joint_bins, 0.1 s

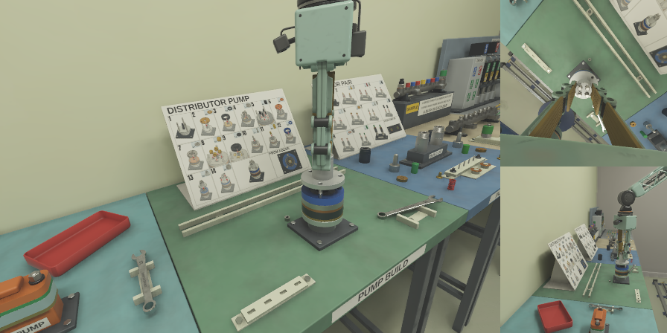R joints 34 25 99 0 56 -23, 634 -410 178, 0 0 -100, -20 -98 0, 39. Torso joints 9. Base. Camera 695 54 344, 17 -91 -37, -99 -15 -9

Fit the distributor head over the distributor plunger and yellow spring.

128 128 128 128 128 128 46 128 128 128 128
